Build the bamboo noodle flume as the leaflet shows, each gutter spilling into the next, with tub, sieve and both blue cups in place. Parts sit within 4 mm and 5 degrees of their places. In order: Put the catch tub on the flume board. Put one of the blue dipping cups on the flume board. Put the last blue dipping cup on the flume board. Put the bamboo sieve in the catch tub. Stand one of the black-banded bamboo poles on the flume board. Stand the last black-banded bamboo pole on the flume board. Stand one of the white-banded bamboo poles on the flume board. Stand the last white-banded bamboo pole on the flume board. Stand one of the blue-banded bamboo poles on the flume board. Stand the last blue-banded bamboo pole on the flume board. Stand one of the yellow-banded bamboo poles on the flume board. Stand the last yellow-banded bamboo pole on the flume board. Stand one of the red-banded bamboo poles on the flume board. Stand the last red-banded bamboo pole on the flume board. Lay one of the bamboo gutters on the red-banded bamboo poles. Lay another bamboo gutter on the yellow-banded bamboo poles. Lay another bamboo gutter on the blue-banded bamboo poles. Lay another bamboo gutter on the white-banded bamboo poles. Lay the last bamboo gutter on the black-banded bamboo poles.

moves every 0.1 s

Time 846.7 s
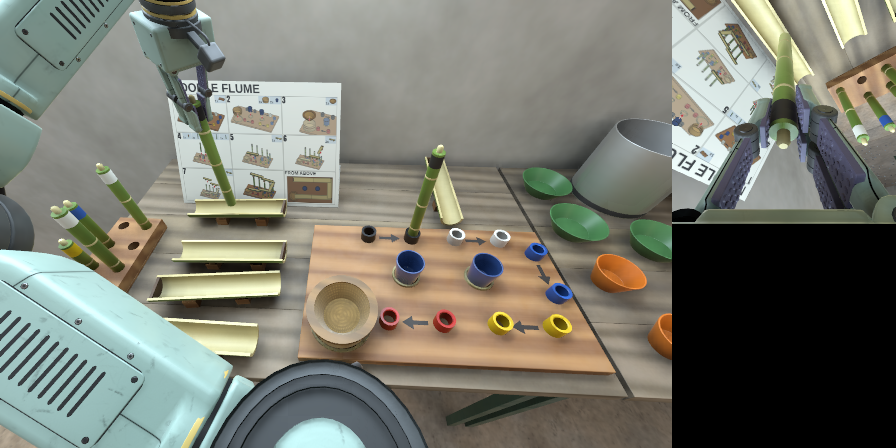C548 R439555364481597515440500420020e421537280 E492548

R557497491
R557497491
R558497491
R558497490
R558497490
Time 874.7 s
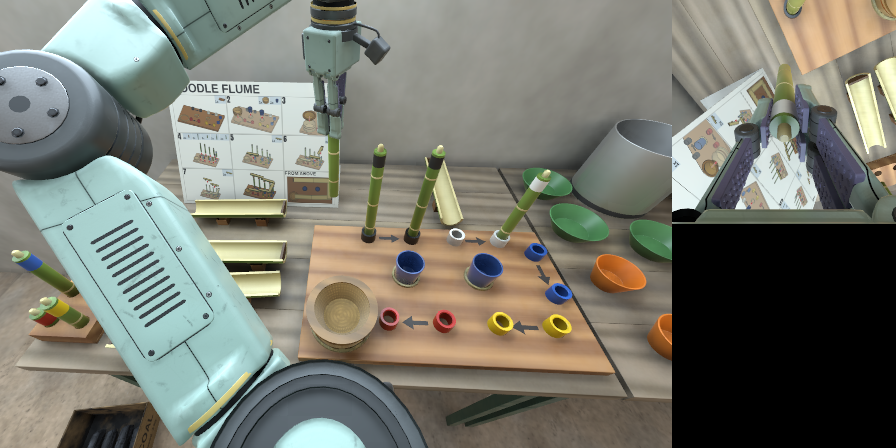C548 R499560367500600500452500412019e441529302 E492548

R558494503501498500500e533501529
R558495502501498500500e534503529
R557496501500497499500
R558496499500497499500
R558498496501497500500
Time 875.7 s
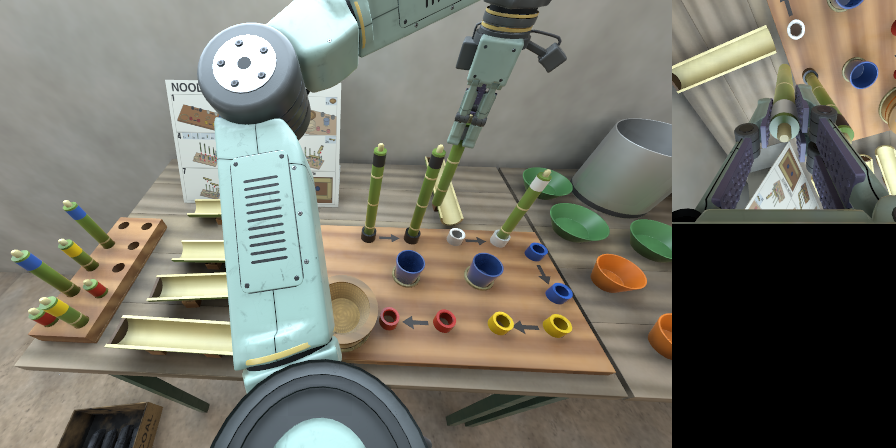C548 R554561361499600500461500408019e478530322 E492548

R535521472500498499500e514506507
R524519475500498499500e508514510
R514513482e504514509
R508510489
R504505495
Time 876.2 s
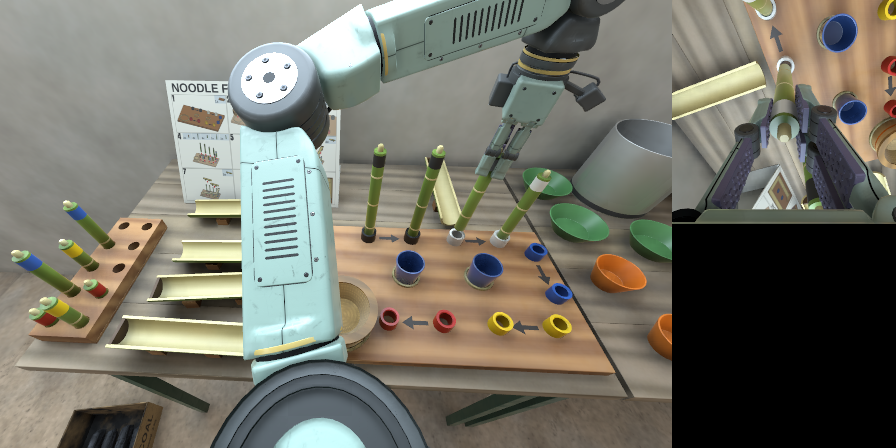C548 R566570350500600501464500407019e483534326 E492548

hold
hold
R499499500
hold
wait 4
R500503500
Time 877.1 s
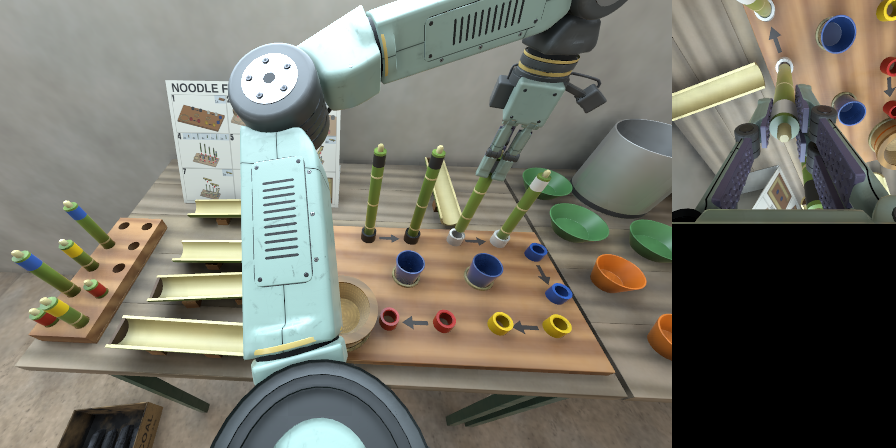C548 R566570350500600500463500407019e483535326 E492548

R499508500
R499513500
R500514500
R500515500
R500514500
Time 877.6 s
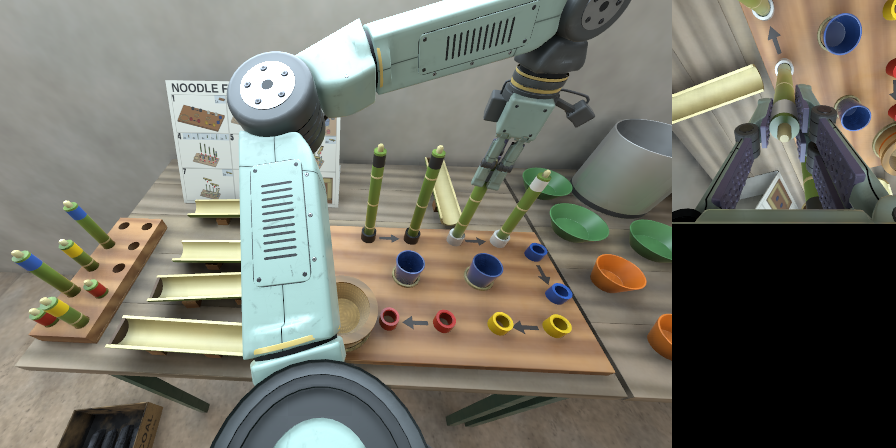C548 R566576349500600500463500407019e481537327 E492548

R500512500
R500509500
R500505500
R500503500
hold
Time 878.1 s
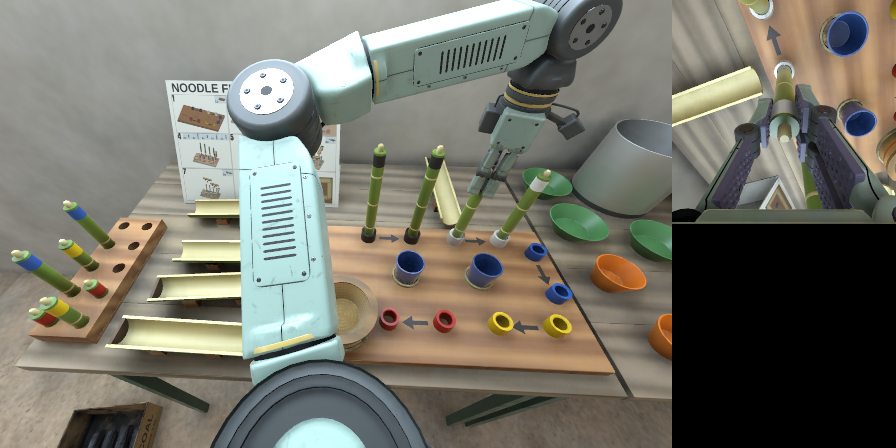C548 R566580350500600500463500407019e480539328 E492548

R500501500
hold
hold
R500501500500500500521
hold
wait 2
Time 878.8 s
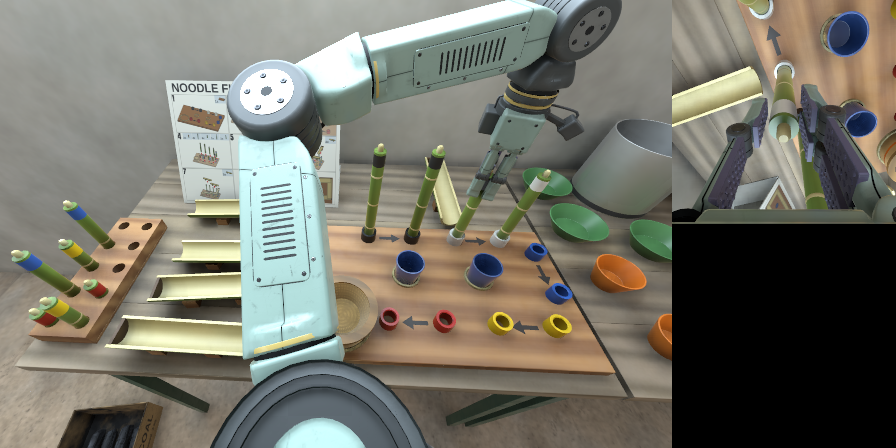C548 R566581350500600501463500407034e480539328 E492548

hold
hold
hold
hold
hold
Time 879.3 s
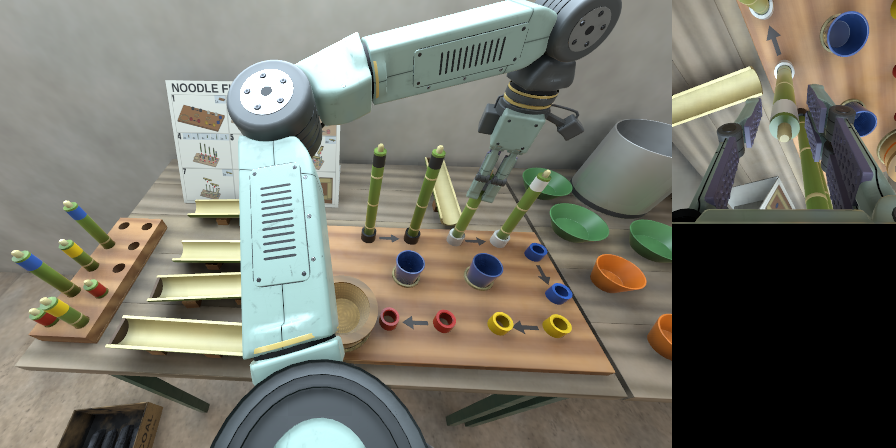C548 R566581350500600501463500407041e480539328 E492548

hold
R500495500
R500488500
R500481500
R500476500
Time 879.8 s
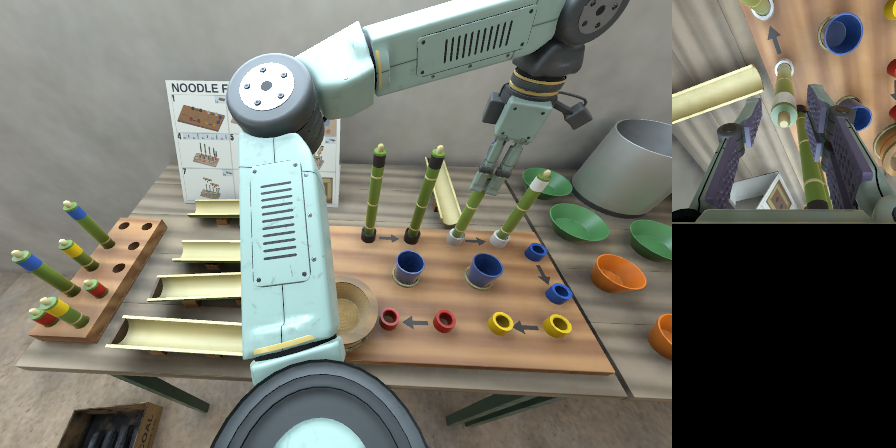C548 R566575350500600500463500407041e481537327 E492548

R500474500
R500474499
R498477497
R494482495
R488484491
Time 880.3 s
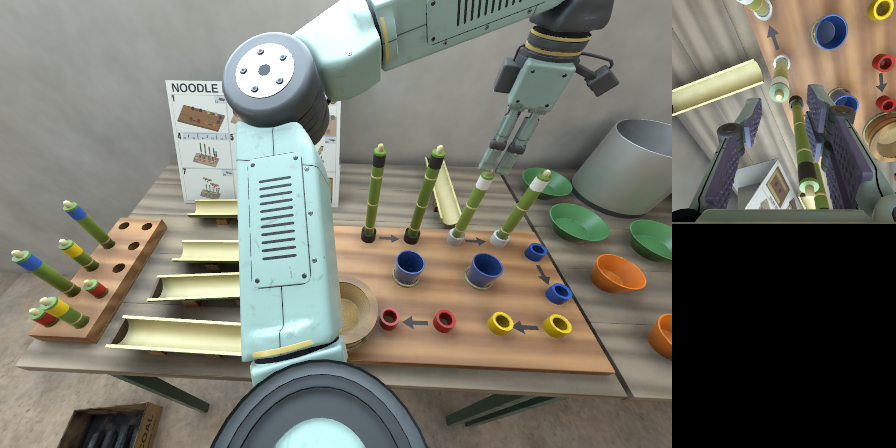C548 R564563348500600501463501407041e482532325 E492548

R483485487
R475486483
R468489479
R459492476
R453496475
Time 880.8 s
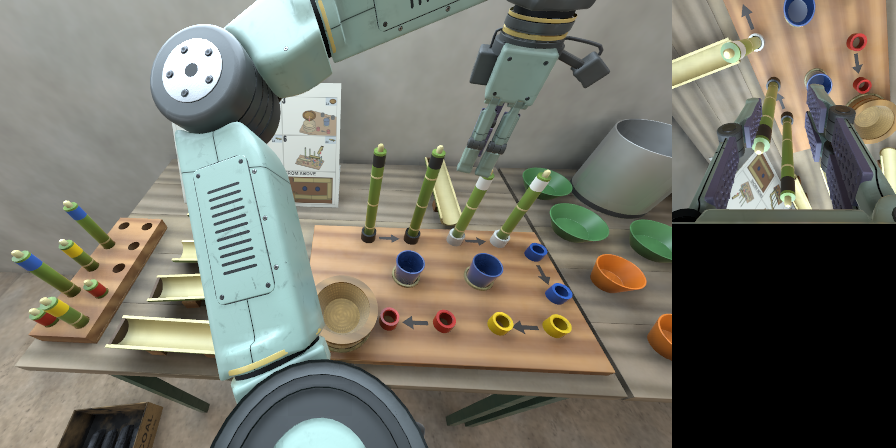C548 R548557338500600501463501407041e469529319 E492548

R447500477
R444503479
R442505483
R442507487
R441509490e452517469
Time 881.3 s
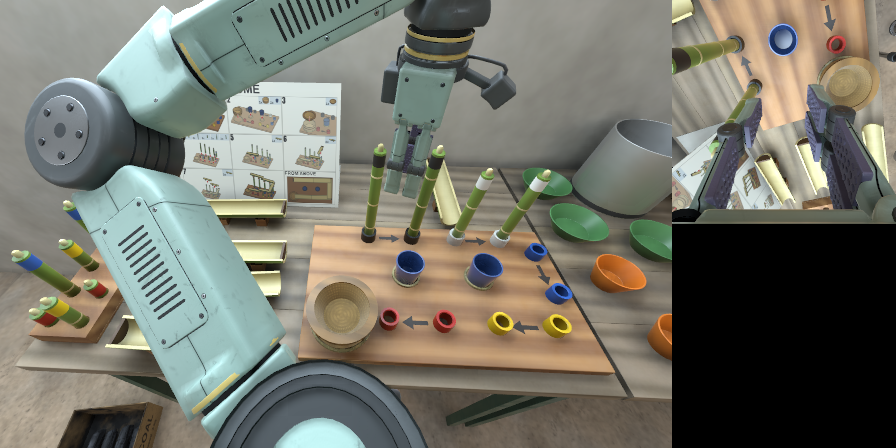C548 R520560328501600501463502407041e443536308 E492548

R442510492e453510459
R440510494e455504449
R440510495e460502444
R442509496e466504445
R442509496e472502442
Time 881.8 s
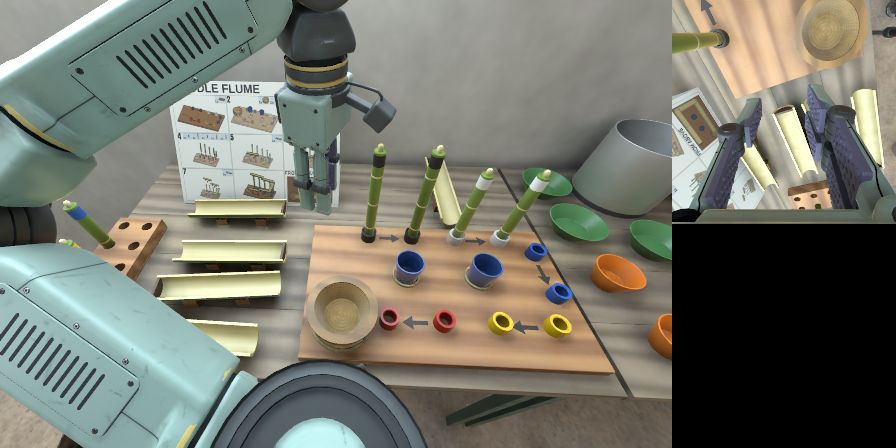C548 R490565325501600501463501407041e421540283 E492548

R441508497e478498439
R440508496e484497441
R442506497e488502450
R442506497e492503455
R442505496e495504460
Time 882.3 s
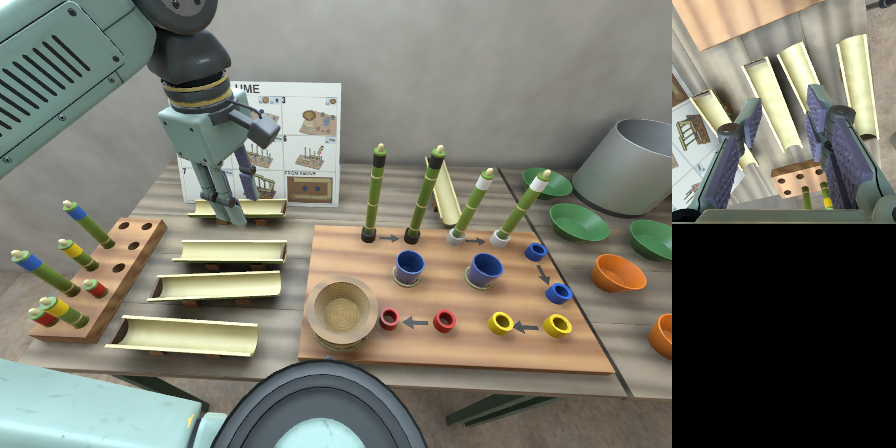C548 R459568323501600501463501407041e413541255 E492548

R441504496e498501462
R441503496e500500466
R440503495e503496469
R440502494e504496473
R440501494e502501481
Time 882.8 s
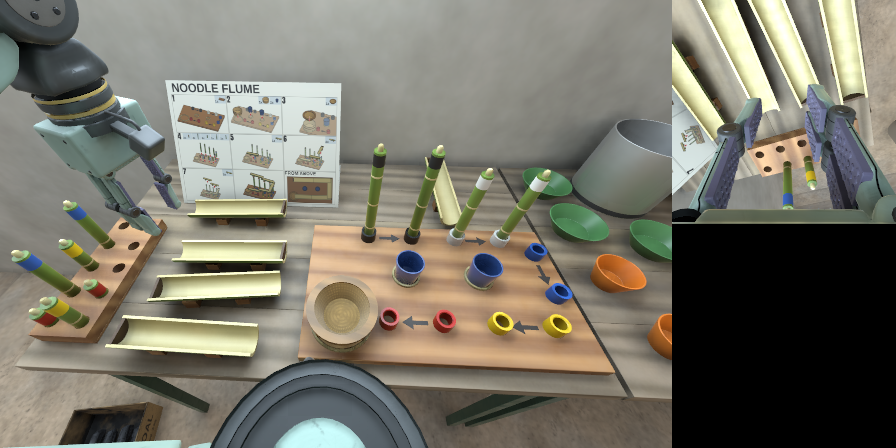C548 R431570320501600500463501407041e413541237 E492548

R442501495e500504488
R441502495e503496490
R441502494e503495493
R440501493e500500498
R444503494e497505504
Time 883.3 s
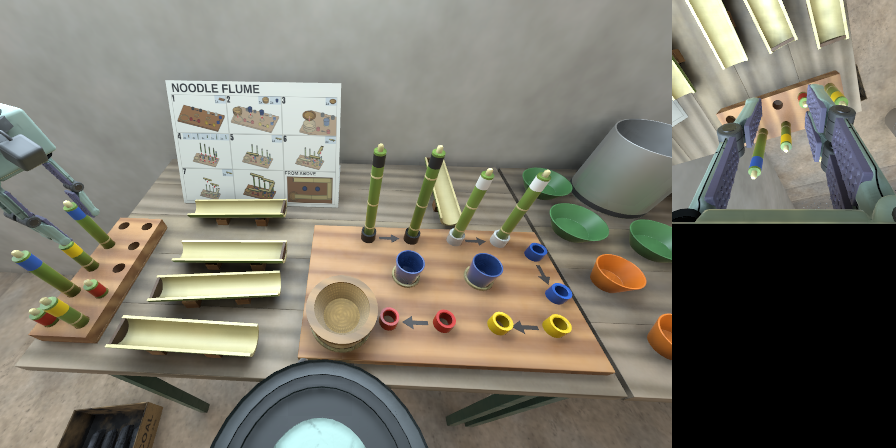C548 R398571315501600500463501407041e414541232 E492548

R447504495
R452505496
R457505497
R464507498
R471508499
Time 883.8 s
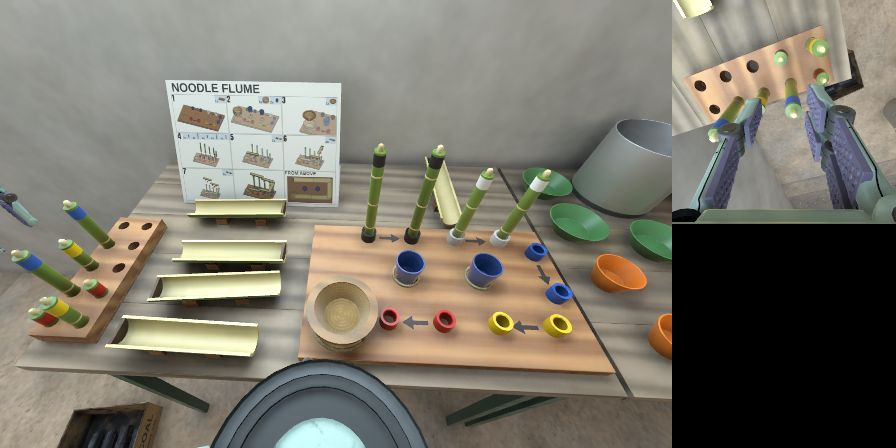C548 R376573312501600501463501407041e412544236 E492548

R478509500
R483509501
R489507501
R494505500
R498503501
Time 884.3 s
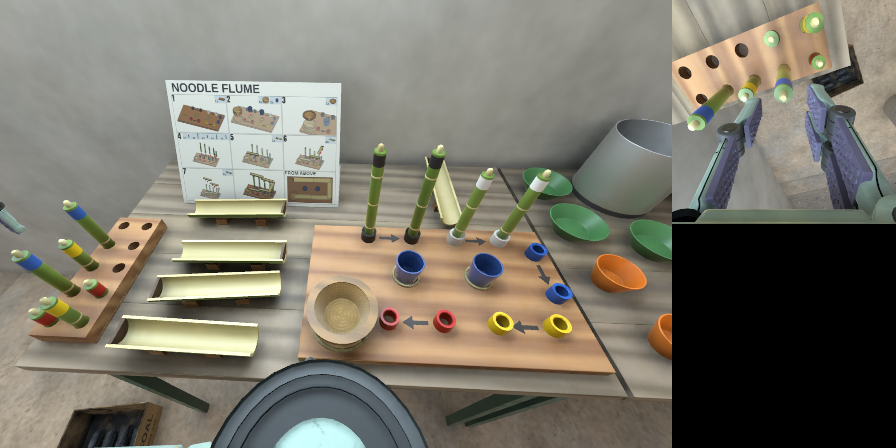C548 R369577312500600500463500407041e411547238 E492548

hold
hold
R500500500
hold
R500505500
R500511500
